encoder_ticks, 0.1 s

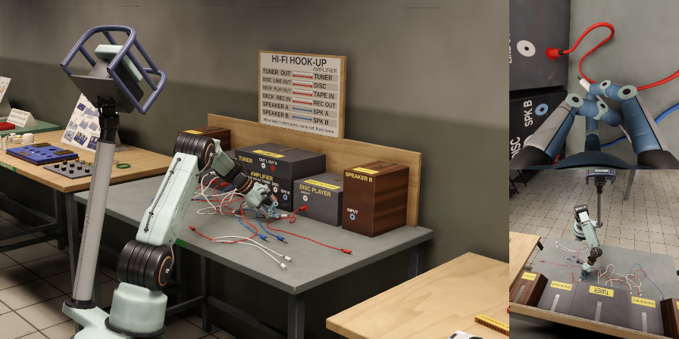R joints -30 29 78 -61 54 -84, 657 183 12, 60 -38 -70, -59 38 -71, 14, tips 0 28 103, 4 -2 140, -13 2 144. Torso joints 44. Base. Camera -930 -1426 745, 66 72 -24, 74 -68 0
1705,2374,2936,1349,2657,1097,14,0,28,103,4,-2,140,-13,2,144,44,0,0,2048

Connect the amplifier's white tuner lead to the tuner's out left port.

1706,2376,2933,1350,2659,1095,13,0,28,102,-11,-5,129,-2,1,140,44,0,0,2048
